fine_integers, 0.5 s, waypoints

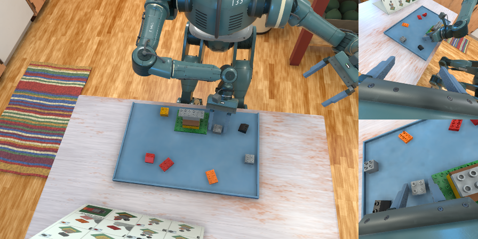R 471 48 789, 68 -6 -73, -8 -100 0, 47. L 380 348 977, 33 -69 -64, -90 -44 1, 110. Base. Camera 974 49 1735, -48 -14 -87, -18 98 -6
47109,4847,78941,28903,-1209,11415,4740,38029,34824,97718,21172,-13198,9821,11000,0,0,0

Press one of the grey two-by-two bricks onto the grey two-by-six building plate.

47099,4836,78900,28884,-1172,11312,895,38029,34825,97720,21172,-13199,9822,11000,4,0,0
